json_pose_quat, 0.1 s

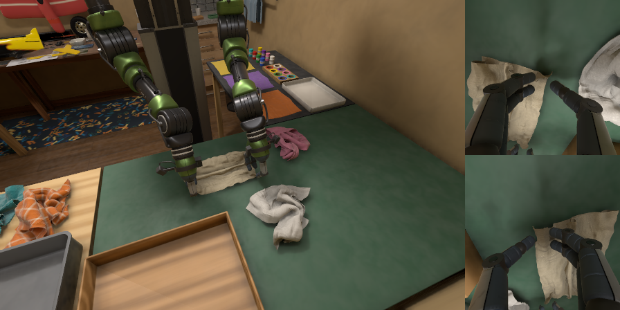R 533 -73 40, -7 0 -100, -100 1 7, 23, tips 0 -21 145, 12 19 146, -12 19 147. L 538 152 40, -7 0 -100, 99 14 -7, 23, tips 0 21 146, 12 -19 147, -12 -20 147. Base. Camera 986 -65 600, -68 21 -70, 32 95 -4
{"right": {"position": [0.533, -0.073, 0.040], "rotation": [0.025, 0.704, -0.709, -0.025], "gripper": 0.023, "thumb": [0.000, -0.021, 0.145], "index": [0.012, 0.019, 0.146], "middle": [-0.012, 0.019, 0.147]}, "left": {"position": [0.538, 0.152, 0.040], "rotation": [0.024, -0.656, -0.754, 0.024], "gripper": 0.023, "thumb": [0.000, 0.021, 0.146], "index": [0.012, -0.019, 0.147], "middle": [-0.012, -0.020, 0.147]}, "base": [0.000, 0.000, 0.000]}

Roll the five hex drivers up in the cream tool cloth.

{"right": {"position": [0.517, -0.075, 0.047], "rotation": [0.016, 0.704, -0.709, -0.016], "gripper": 0.024, "index": [0.012, 0.020, 0.146], "middle": [-0.012, 0.020, 0.147]}, "left": {"position": [0.520, 0.152, 0.046], "rotation": [0.015, -0.650, -0.760, 0.016], "gripper": 0.025, "thumb": [0.000, 0.022, 0.146], "index": [0.012, -0.020, 0.147], "middle": [-0.012, -0.021, 0.147]}}
